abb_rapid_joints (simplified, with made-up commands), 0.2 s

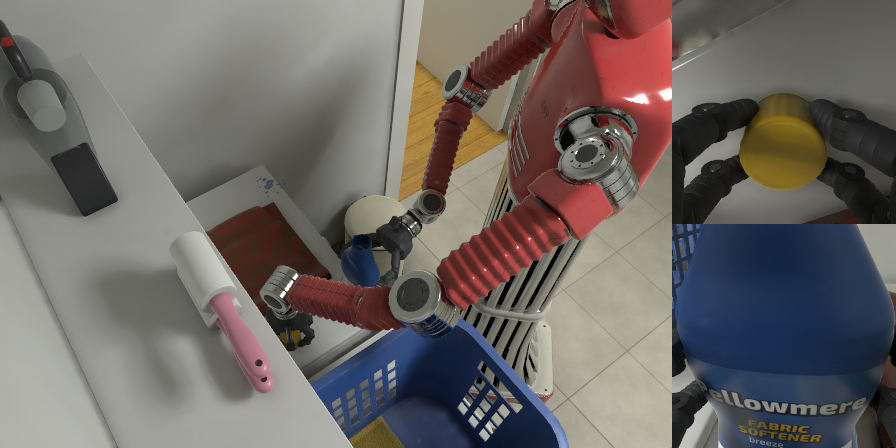R joints 32 9 -93 81 -67 -28 -163, 400 218 980, 58 80 -18, 81 -59 0, 98, tips 18 -58 147, 18 56 147, -18 53 147, -18 -53 147. L joints 53 37 -79 55 -108 63 38, 545 361 874, 0 0 -100, 95 32 0, 27, tips 19 21 146, 18 -22 146, -18 -23 146, -18 22 146. Torso joints 674. Camera 324 933 2184, 11 -57 -81, -98 -18 -1
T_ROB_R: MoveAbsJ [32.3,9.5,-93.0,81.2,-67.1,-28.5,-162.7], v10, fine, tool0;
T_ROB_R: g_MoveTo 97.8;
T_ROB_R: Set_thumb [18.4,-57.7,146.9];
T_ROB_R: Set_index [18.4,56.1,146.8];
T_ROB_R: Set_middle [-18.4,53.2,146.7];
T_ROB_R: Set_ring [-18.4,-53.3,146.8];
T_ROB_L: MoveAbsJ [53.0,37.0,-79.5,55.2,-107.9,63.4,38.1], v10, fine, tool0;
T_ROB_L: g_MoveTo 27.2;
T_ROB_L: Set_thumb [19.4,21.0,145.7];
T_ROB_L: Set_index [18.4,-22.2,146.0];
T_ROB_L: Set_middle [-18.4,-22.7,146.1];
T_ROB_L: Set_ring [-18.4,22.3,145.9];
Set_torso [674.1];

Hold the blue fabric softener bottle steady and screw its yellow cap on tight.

T_ROB_R: MoveAbsJ [32.3,9.4,-93.0,81.1,-67.0,-28.4,-162.7], v10, fine, tool0;
T_ROB_R: g_MoveTo 83.3;
T_ROB_R: Set_thumb [18.4,-25.8,145.0];
T_ROB_R: Set_index [18.4,8.1,139.8];
T_ROB_R: Set_middle [-18.4,7.1,138.8];
T_ROB_R: Set_ring [-18.4,-7.2,138.8];
T_ROB_L: g_MoveTo 12.5;
T_ROB_L: Set_thumb [18.4,-6.1,133.0];
T_ROB_L: Set_index [18.4,16.9,124.9];
T_ROB_L: Set_middle [-18.4,17.0,125.0];
T_ROB_L: Set_ring [-18.4,-16.9,124.8];
